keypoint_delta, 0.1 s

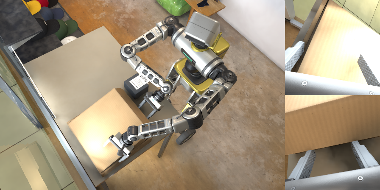R 73 1299 582, -58 68 -45, -61 0 79, 69. L -89 1297 349, -50 84 -22, -73 -28 62, 106. Base. Camera 1403, 5 88 47, 100 -5 0

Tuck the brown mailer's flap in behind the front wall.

R502494500503501498497501505 L501507498495498506501504502 B500500500
